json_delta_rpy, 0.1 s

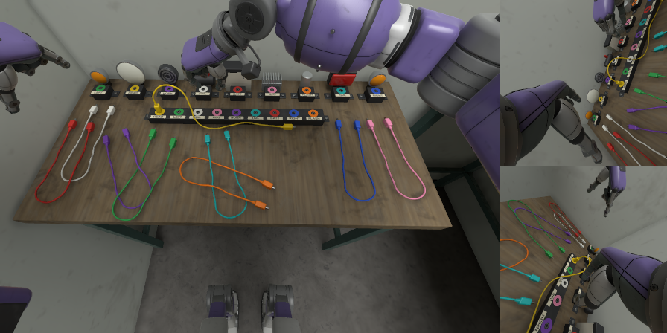R 550 99 147, 31 2 -95, 8 100 5, 20, tips 15 23 124, 15 71 126, 7 44 74, -10 40 66. L 464 383 221, 26 40 -88, -90 44 -7, 72, tips 15 12 123, 15 -105 124, 6 -44 75, -10 -40 67. Base. Head 0 62. Camera 155 0 482, 47 0 -88, 0 -100 0

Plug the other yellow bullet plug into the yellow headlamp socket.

{"right": {"position": {"x": -1.6, "y": -22.9, "z": -8.4}, "rotation": {"roll": -0.3, "pitch": 2.0, "yaw": 0.2}}}
